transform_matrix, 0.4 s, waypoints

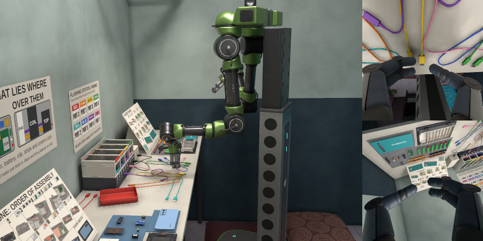R 420 -454 346, 57 46 -68, -40 88 26, 19, tips 0 -19 130, 12 17 131, -12 18 130. L 340 263 50, -13 -11 -99, 27 -96 8, 24, tips 0 21 130, 12 -20 131, -12 -20 131. Base. Camera -522 1917 735, 44 -87 -23, -89 -45 -3
right matrix: -0.719 -0.398 0.570 0.420 -0.121 0.879 0.462 -0.454 -0.684 0.264 -0.680 0.346; gripper: 0.019; thumb: 0.000 -0.019 0.130; index: 0.012 0.017 0.131; middle: -0.012 0.018 0.130
left matrix: 0.955 0.267 -0.127 0.340 0.254 -0.960 -0.115 0.263 -0.153 0.077 -0.985 0.050; gripper: 0.024; thumb: 0.000 0.021 0.130; index: 0.012 -0.020 0.131; middle: -0.012 -0.020 0.131
base: 0.000 0.000 0.000

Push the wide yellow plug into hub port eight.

right matrix: -0.719 -0.398 0.569 0.420 -0.121 0.879 0.462 -0.454 -0.684 0.263 -0.680 0.346; index: 0.012 0.018 0.131
left matrix: 0.918 0.365 -0.157 0.333 0.339 -0.926 -0.170 0.260 -0.207 0.103 -0.973 0.050; middle: -0.012 -0.021 0.131
base: 0.000 0.000 -0.001
